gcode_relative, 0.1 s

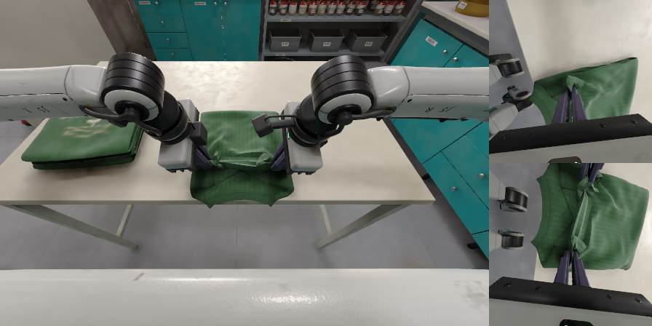R 403 -83 849, 25 13 -96, 97 2 26, 7. L 408 98 849, 25 -14 -96, 97 3 25, 7. Base. Head 0 55. Camera 142 0 1223, 58 0 -82, 0 -100 0

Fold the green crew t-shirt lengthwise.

T1 G91 G1 X0.1 Y0.0 Z0.0 A-0.2 B0.7 C-0.1 S26.4
T2 G91 G1 X-0.8 Y0.2 Z0.1 A0.0 B1.0 C0.0 S26.1
